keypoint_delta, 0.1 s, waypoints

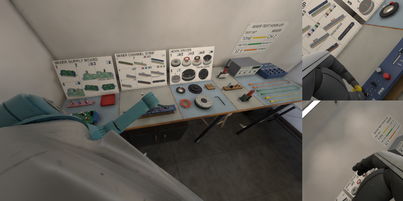R 478 192 83, -82 -10 57, 57 -2 82, 96, tips 15 -12 123, 21 106 124, 4 106 125. L 11 560 414, -1 100 1, 0 1 -100, 3, tips 15 -34 124, 16 -58 126, 6 -45 63. Base. Head 35 50. Camera 640, 0 77 64, 100 0 0

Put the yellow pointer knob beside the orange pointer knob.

R499500500 L499500500501500505501500496t501490497i501512496m500500500 B500500500 E504501
